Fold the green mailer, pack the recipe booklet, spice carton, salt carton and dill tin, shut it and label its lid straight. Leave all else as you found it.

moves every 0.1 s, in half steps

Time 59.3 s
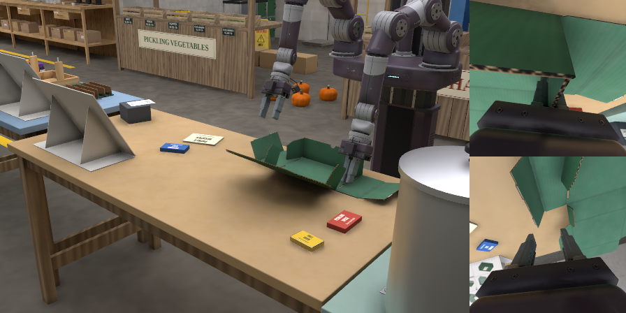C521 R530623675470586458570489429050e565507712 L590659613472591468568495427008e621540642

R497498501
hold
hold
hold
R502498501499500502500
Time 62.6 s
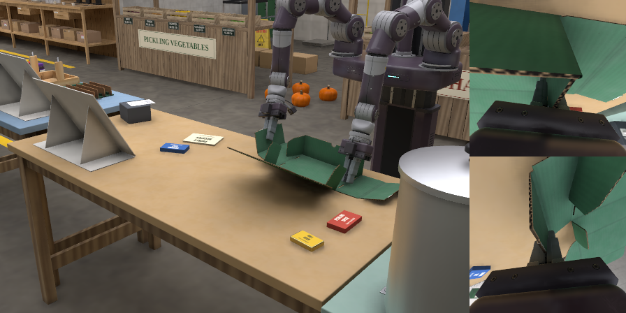C521 R531642673477584450569478431007e553527710 L590659613471590468568496427009e621540642

R533460467517502516500 L502508501500500500497
R536464464517502516500 L503508499498500499497
R542466462517502516500 L506512501
R545472459509498509500 L506514501500498496497
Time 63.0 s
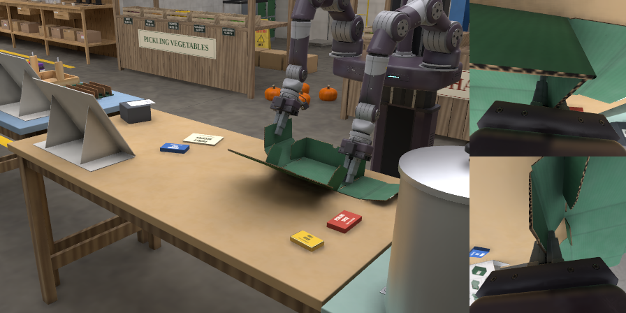C521 R538635666466586461570496429007e567519700 L589659613471590469567497426009e622540642

R542476458503496499500
R543484458
R542492462497498497500
R529500476
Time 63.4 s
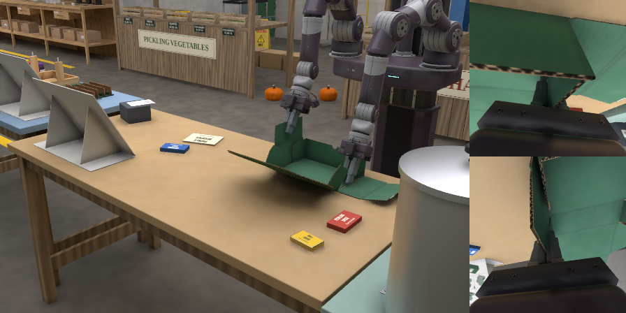C521 R546632658467586460572495430006e575515695 L589659613471591469568496427008e621540642

R513504491
R504504500499500497500
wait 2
R502504501501500498540
R502504501501500498540
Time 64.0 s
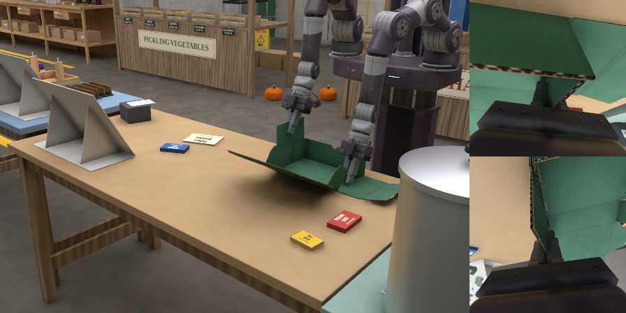C521 R547632657467586460572495430006e576515695 L589659613471591469568496427008e621540642

R502504501501500498540
R502504501501500498540
R502504501501500498540
R502500501500500500515
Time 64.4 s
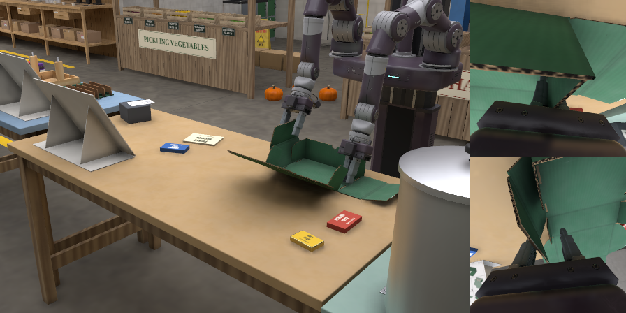C521 R547632657468586460572495430060e576516694 L589659613471591469568496427008e622540642

hold
hold
R501492503498500499500
R499458502492502490500
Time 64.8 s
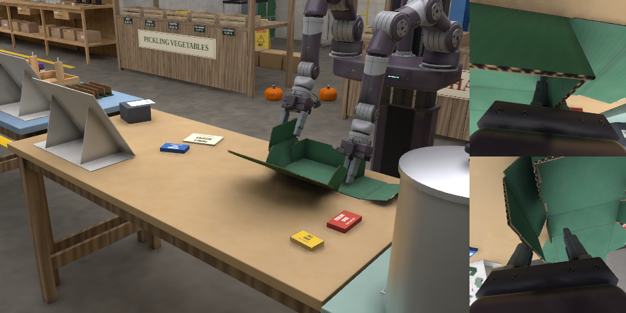C521 R547631657469586459571493430060e576515695 L589659613471591469568496427008e622540642

R496424505485502480500
R485428513484500473500
R471454524486498469500
R457478542487496470500
